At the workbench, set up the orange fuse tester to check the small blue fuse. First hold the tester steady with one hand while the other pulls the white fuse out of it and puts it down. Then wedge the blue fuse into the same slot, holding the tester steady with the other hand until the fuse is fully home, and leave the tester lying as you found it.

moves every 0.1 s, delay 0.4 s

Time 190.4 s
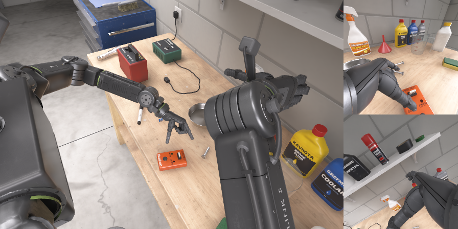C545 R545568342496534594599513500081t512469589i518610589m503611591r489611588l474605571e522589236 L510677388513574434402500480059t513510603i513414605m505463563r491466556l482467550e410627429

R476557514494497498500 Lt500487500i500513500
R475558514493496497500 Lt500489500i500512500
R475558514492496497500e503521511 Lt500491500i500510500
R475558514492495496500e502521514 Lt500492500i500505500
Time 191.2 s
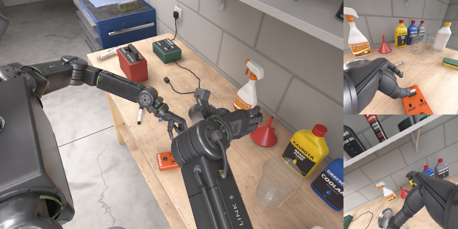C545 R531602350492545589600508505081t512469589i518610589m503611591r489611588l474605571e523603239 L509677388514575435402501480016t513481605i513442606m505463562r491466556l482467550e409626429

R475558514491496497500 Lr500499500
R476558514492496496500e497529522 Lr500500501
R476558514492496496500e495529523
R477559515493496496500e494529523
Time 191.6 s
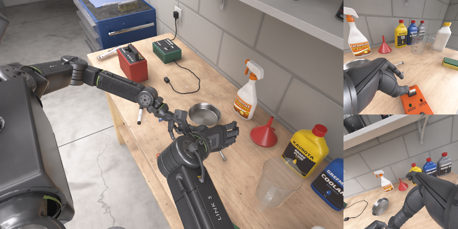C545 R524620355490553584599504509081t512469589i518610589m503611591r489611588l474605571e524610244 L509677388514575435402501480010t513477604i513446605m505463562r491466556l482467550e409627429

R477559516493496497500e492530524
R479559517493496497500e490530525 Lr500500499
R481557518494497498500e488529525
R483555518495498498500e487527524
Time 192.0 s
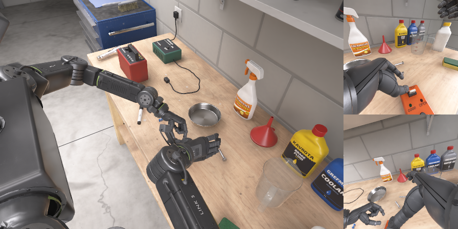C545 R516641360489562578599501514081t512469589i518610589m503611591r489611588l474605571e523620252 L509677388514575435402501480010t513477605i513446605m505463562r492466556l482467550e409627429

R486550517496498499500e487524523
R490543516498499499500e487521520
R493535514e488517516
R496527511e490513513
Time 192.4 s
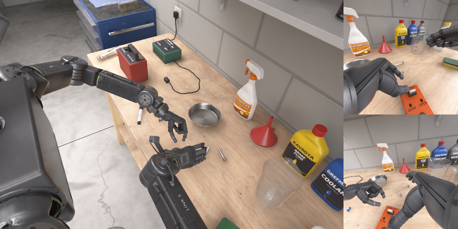C545 R508664367487569572598499519081t512469589i518610589m503611591r489611588l474605571e518633262 L509677388514575435402501480010t513477605i513446605m505463562r492466555l482467550e409627429

R497519507
R498510504
hold
R500500499
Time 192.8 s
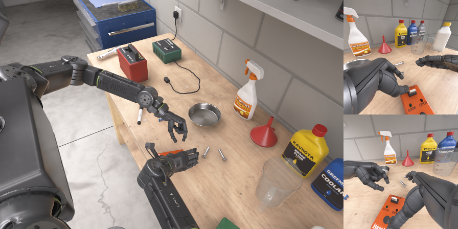C545 R505679373487571570598498520081t512469589i518610589m503611591r489611588l474605571e514640268 L509677388514574435402501480010t513477605i513446605m505463562r492466555l482467550e409626429

hold
hold
hold
hold
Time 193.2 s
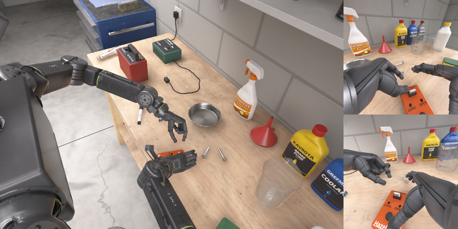C545 R504683374487571570598498520081t512469589i518610589m503611591r489611588l474605571e513641269 L509677388514574435402501480010t513477605i513446605m505463562r492466555l482467550e409627429

R499498498 L499499498
L499498497
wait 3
R497509500 L499502495t500499500
R494518502 L499504492
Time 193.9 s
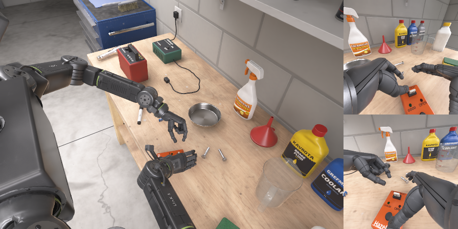C545 R504683374487571570598498520081t512469589i518610589m503611591r489611588l474605571e513641269 L509676388514574435402501480010t513477605i513446605m505463562r492466555l482467550e409626429

R493526502 L499507488
R494527501500499500500t500502502i500497503m500496503r500497502l501497503e491510506 L499508486500500501500
R496524500t500504504i500495504m500494504r500495504l502496504e494507504 L499509485
R498519499t500507506i500492506m500492506r500492506l502495506 L499510486
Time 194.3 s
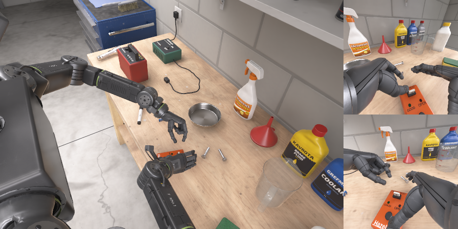C545 R504684374487571570598498520081t512469589i518610589m503611591r489611588l474605571e513641269 L509677387514574435402501480010t513477605i513446605m505463562r492466555l482467550e409627429

R499511499t500510507i500489508m500489508r500489508l501495505 L499511489
Rt500509506i500488508m500489508r500489508l500495504 L498512492
Rt500505504i500500499m500501499r500497503l500498502 L498511495
Rt498501499i500502498m500503497r500499500 L499509497
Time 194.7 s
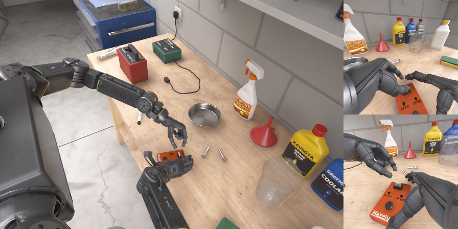C545 R502693375486571570598498521081t512471592i517607592m503607594r489607591l476600576e510645271 L509680383513574435402500480009t513476605i513446605m505463563r492466555l482467550e410628428

R499503500t498502500i500498500m500498499r500497501
R500503499t498508503i500494504m500495503r500497501l500496503
R500504499t498508504i500493504m500494503r500498501
R500505499t498509504l500496503
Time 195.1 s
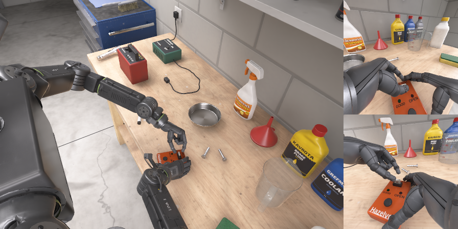C545 R502695375486571570598498521081t514476596i518600597m503601599r489600597l476596580e509646271 L508684381513574435402500480009t513476605i513446605m505463563r492466555l482467550e411631426

Rt497511505i499492504m500495502r500498501l500497502
Rt495512505r500497501
Rt494512505i498491504m499494502 L500500500
Rt494512505i498490504r500496502
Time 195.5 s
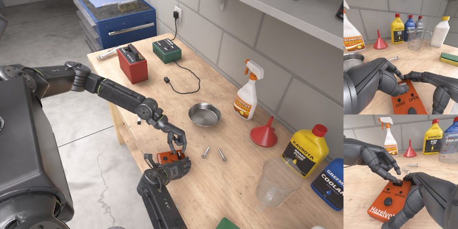C545 R502696375487571570598498521081t516478596i519600598m504600599r490600597l476592582e509646271 L508685380513575435402500480009t513476605i513446605m505463563r492466555l482467550e411631426

Rt494513505i498489504
Rt495514505m500493502
Rt495516505i498488504r500495502
L500500500
Rt494517506i498487505m500492502r500494502 L501500501
Rt494518506
Rt494519506i498486505m500491502
Rt494521506i498486505r500495502
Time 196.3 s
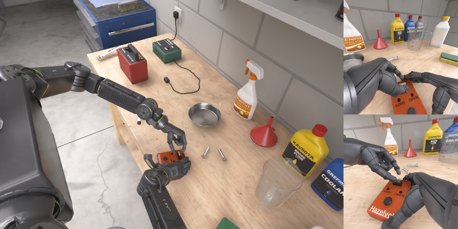C545 R502696375487570570598498521081t516480598i519600598m504600600r490599597l476591584e508646271 L508685380513575435402500480009t513476605i513446605m505463563r492466555l482467550e411631426

Rt494523506i498485505
hold
Rt494524507i498484506m500491503r500494503 L499502499500499500500
Rt494525507i498483506m500490503 L499506499
L499510499499499499500
Rt495528507i498482506r500492503 L499511500
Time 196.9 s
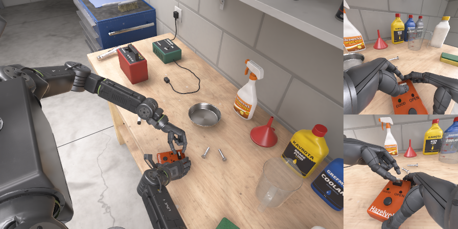C545 R502696375487570570598498521081t516481598i519599598m504599600r490599597l476591584e509646271 L509685381513575435402500480009t513476605i513446605m505463563r492466555l482467550e412631426

L500508500
Rt495530507i498481506m500489502r500491503 L500504500
Rt495531507
Rt495533507i498480506
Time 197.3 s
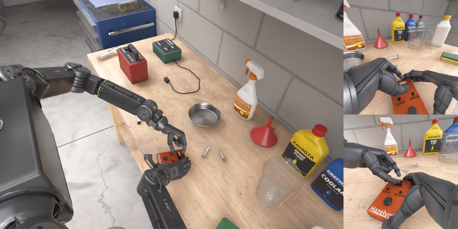C545 R502696375487570570598498521081t516480598i519599598m504599600r490599597l476590584e508646271 L508688381514574434402500479009t513476605i513446605m505463563r492466555l482467550e411633425

Lt500495500i500505500
Rt495535507i498479506m500488502
Lt499495500i500506500
Lt500495500i501506500
Lt500495500i501506500
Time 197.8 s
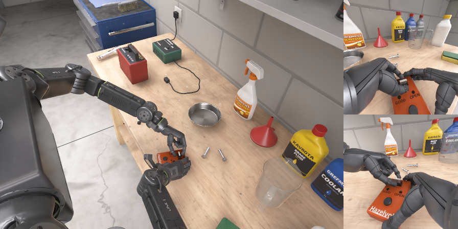C545 R502696375487570570598498521081t516481598i519599598m504599600r490599597l476590584e508646271 L508689381514574434402500479009t513476605i513446605m505463563r492466555l482467550e411633425

Lt500495500i500504500
Rm500488503r501490504 Lt500495500i500500499
Lt500498499i501505498
Lt501494498i502510497m500500498r500500499l500500499
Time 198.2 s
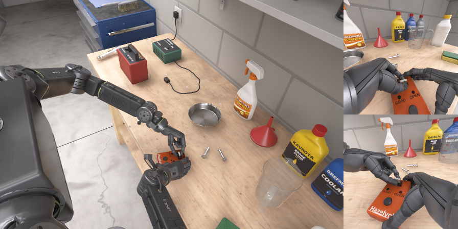C545 R502696375487570570598498521081t516481598i519599598m504599600r490599597l476590584e508646271 L508689381514574434402500479001t513471605i513451606m505463562r492466555l482467550e411633425

Lt501492496i502513496m500500497r500500497l500500498
Ll501500498
Lm500500497l501500498
Lr500500498l501500498
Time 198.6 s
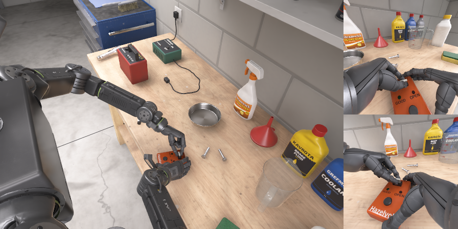C545 R502696375487570570598498521081t516481598i519599598m504599600r490599597l476590584e508646271 L508689381514574434402500479000t513467605i513452606m505463562r492466555l482467550e411633425

Lm500500497r500500498
Rt494534507r501489504 Lr500500498l500500498
hold
Lt502486495i503516493m500500498r500500498l500500498
Lt503481492i504522490m500500498l500499498
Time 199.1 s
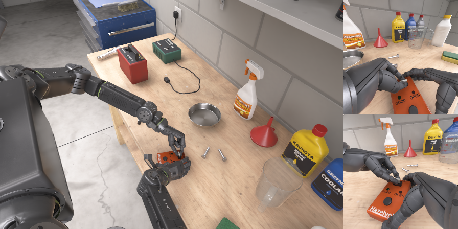C545 R502696375487570570598498521081t516481598i519599598m504599600r491599598l476590584e508646271 L509689381515574434402500479000t513467604i514454606m505463558r492466552l483467547e411633425

Lt503480492m500500498r500499498
Lm500500498
Li504522489r500499499l500499499
L499498500t503481491m500499498r500499499
L500496500
L500495500
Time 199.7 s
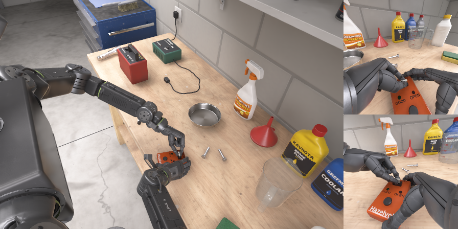C545 R502696375487570570598498521081t516481598i519599598m504599600r491599598l476590584e508646271 L509689381515574434402500479000t513466604i514455606m505463555r492466549l482466544e411633425

Rt493533507r500488504 L500492500
L499490499500500500500r499499499l500499500
L499488499
L499488500
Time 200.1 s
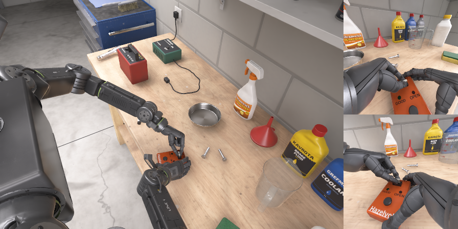C545 R502696375487570570598498521081t516481598i519599598m504599600r491599598l476590584e508646271 L509689381514574434402500479000t512466604i514455606m505462553r492465548l482466543e411633425

L500486500
L500483500
L500485499
L500490499
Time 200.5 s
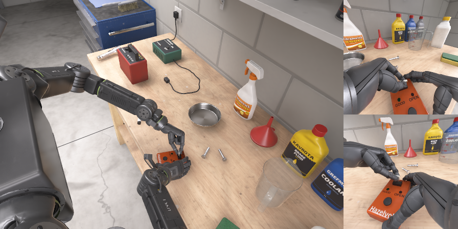C545 R502696375487570570598498521081t516481598i519599598m504599600r490599598l476590584e509646271 L508685381515574434402500479000t512466604i514456606m505462552r491464547l482465543e411632426

hold
hold
hold
L497499505500496500500t504482492i504519491
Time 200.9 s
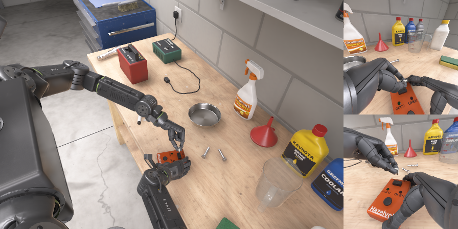C545 R502696375487570570598498521081t516481598i519599598m504599600r491599598l476590584e509646271 L508680381514574434402500479000t512466604i514456606m505462552r491464547l482465543e410630427

L494499512500492500500t504485494i503516493
Rt494533507i497479506r501487504 L490500518500486500500t503486495i502514494
L489501520500482500500t502488496i502513495
L489500520500479500500t502489496i502512496
L490500519500478500500i502511496
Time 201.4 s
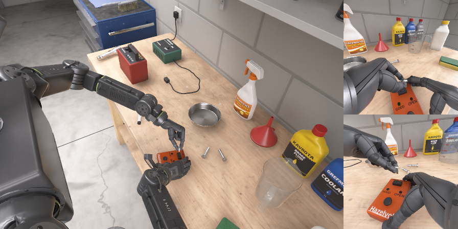C545 R502696375486570570598498521081t516480598i519599598m504599600r491598598l476590584e509646271 L508680381515574434402500478000t512466604i514456606m505462552r491464547l482465543e410630427

L490500519500478500500
L491501518501478500500t502490497i502511496
L491501517501478500500i502510496e482517487
L492502516501477500500e484517486
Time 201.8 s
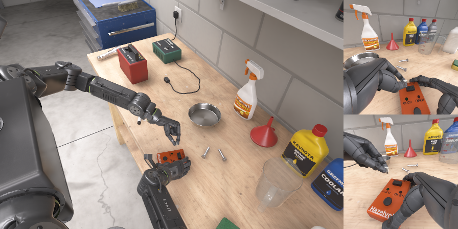C545 R502696375487570570598498521081t516480598i519599598m504599600r491598598l476590584e509646271 L505680389529574439410500457000t513467604i514455606m505462552r491464547l482465543e399634426

L492502516500477500500e486517485
L492503515500477500500
L491505515500478500500t502491497
L492506515500478500500
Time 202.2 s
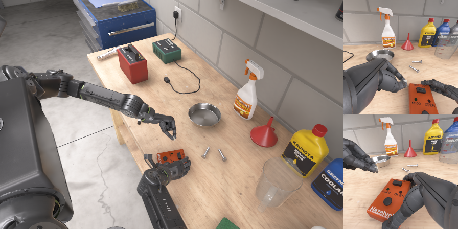C545 R502696375486570570598498521081t516480598i519599598m504599600r491598598l476590584e509646271 L502680395541574448422500438000t513467605i514455606m505462552r491464547l482465543e394638422

L492510515500478500500
L492513514501477500500
L493518511501478500500
L494522508501480500500
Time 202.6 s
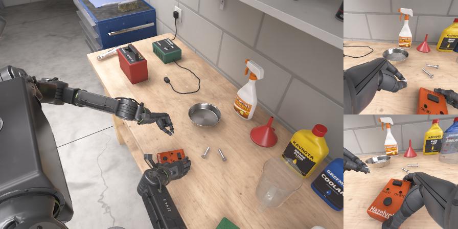C545 R502696375487570570598498521081t516480598i519599598m504599600r491598598l476590584e509646271 L500681401554574460441500419000t513467605i514455606m505462552r491464547l482465543e389644417

Rt494532507r500486505 L496526506500485500500e503517479
L497527504500491500500
L499524503
L499519501501498501500t502493498i501507498
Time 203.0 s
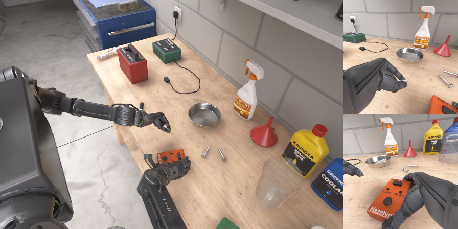C545 R502696375487570570598498521081t516480598i519599598m504599600r491598598l476590584e509646271 L498685407563574476464500407000t513467605i514455606m505462552r491464547l482465543e387651410

L499511500t500498499i500502499
Rr501485505 Lt500501500i500499500
L500501499500500500500t500502500
Lt500502500i500498500
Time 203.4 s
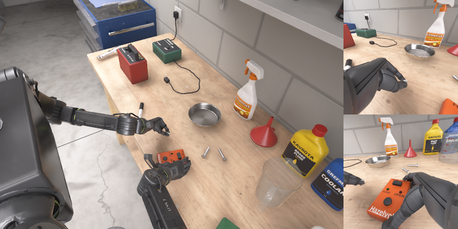C545 R502696375487570570598498521081t516480598i519599598m504599600r490598598l476590584e509646271 L497694409566574485477500403000t513467605i514455606m505462552r491464547l482465543e388656403

Lt500502500i500498500
L500500500t500505500i499494500m500500501r500501501l500501501
Lt500506500i499493500m500500502r500502503l500500502
Lm500501506r500501505l500501503
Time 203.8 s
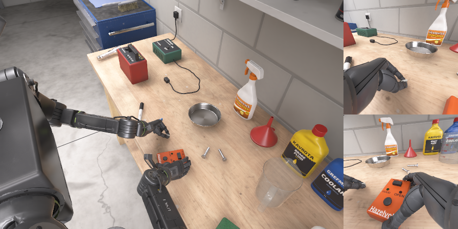C545 R502696375487571570598498521081t516480598i519599598m504599600r491598598l476590584e509646271 L496696409565574486478500402000t513469605i514453606m505462552r491464547l482465543e388656402

Rt493531507m501489502r501484505 Lm500503505l501502505
Lm500501506r500500503
Lm500499503l500500502
Lm500499503r500500502l500500501
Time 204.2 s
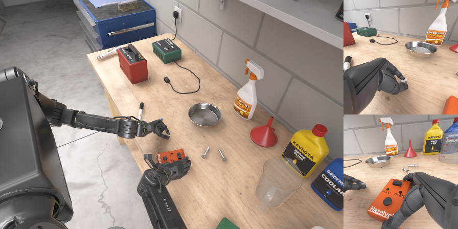C545 R502696375487571570598498521081t516480598i519599598m504599600r491598598l476590584e509646271 L497696409565574485478500402005t513473605i514449606m505462553r491465548l481465544e388656402

Li499500499l500500501
Lr500500502
Lm500500501
Ll501500501
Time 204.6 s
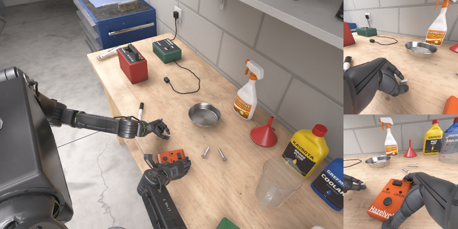C545 R502696375487571570598498521081t516480598i519599598m505599600r491598598l476590584e509646271 L497696409565574485478500402008t513475605i513445606m505464560r491466553l482467548e388656402

hold
L500498500t500503500i500497500
L500490500t500505500i500496500
L500480500500499500500
L499473502500494500500
L497471505500488500500e506502499
L495478510500482500500e508506494
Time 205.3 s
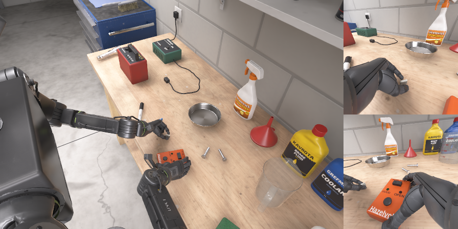C545 R502696375487571570598498521081t516480598i519599598m505599600r491598598l476590584e509646271 L497696409565574485478500402009t513476605i513445605m505463562r491466555l482467550e388656402

L494486514500479500500
L494494516500478500500
L494498516500478500500e513515478
L494500517500478500500e514517472
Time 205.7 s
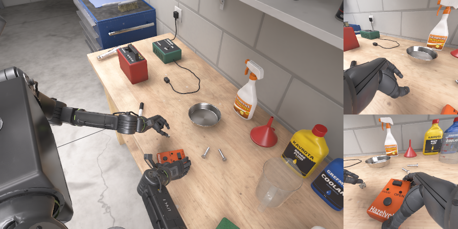C545 R502696375487571570598498521081t516480598i519599598m505599600r491598598l476590584e509646271 L496688410566574489484500401015t513480605i513442605m505463562r491466555l482467550e389656403

L494502517500478500500e516518467
L495502517501478500500e519521455
L494503517501479500500e523521448
L494504516501480500500e523517451
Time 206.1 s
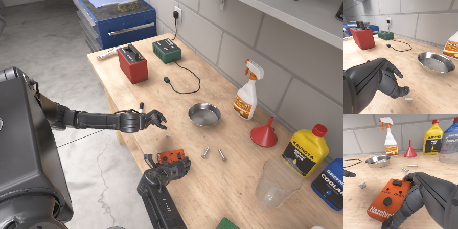C545 R502696375487571570598498521081t516480598i519599598m505599600r491598598l476590584e509646271 L494685417566574507511500401015t513480605i513442605m505463562r491466555l482467550e393661396

L493506515500482500500e522511461
L495507512500486500500e518506474
L496508509500489500500e513503484
L498507505e508501492
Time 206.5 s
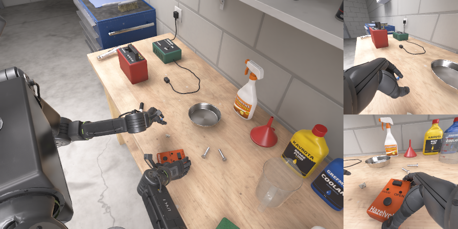C545 R502696375487571570598498521081t516480598i519599598m505599600r491598598l476590584e509646271 L492685422563574522533500406015t513480605i513442605m505463562r491466555l482467550e398666385

hold
hold
hold
L497504505t500498500i500502500
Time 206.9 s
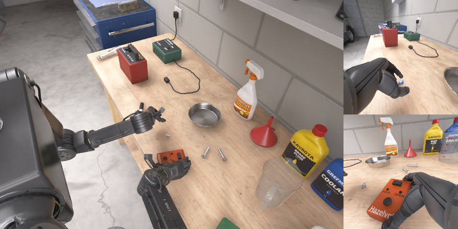C545 R502696375487571570598498521081t516480598i519599598m505599600r491598598l476590584e509646271 L490687428558574533550499414015t513480605i513442605m505463562r491466555l482467550e405669374

L495509510501501501500t500495499i500503500
L493515513t500497500i500501500
L494517511t500497500i500501500
Rt493530507i498479506m499489502r500483505 L496516507500501500500t500494499i501506499m500500499r500500499l500500499
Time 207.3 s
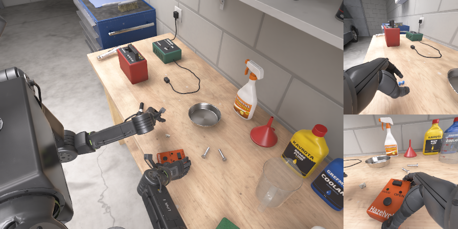C545 R502696375487570570598498521081t516480598i519599598m505599600r491598598l476590584e509646271 L490688428558574534551500414015t513480605i513442605m505463562r491466555l482467550e405669374

L498513503t499500500i500500501m500500501r500501500l500501500
L499508500t500496499i500504499m499500500l500500499
Lt500502501i500499501m500500501r500500501l500500501
hold
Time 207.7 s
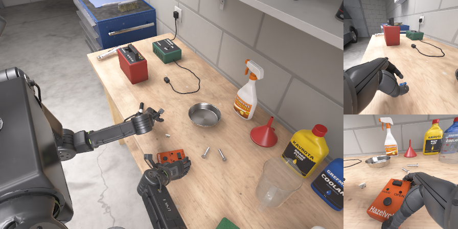C545 R502696375487571570598498521081t516480598i519599598m505599600r491598598l476590584e509646271 L488693432557574534551501414010t513476604i513444605m505463562r491466555l482467550e403669375

Lt500500501i500501501
L500500500t500495500i500506500
Lt500494500i500507500
Lt500494500i501507500
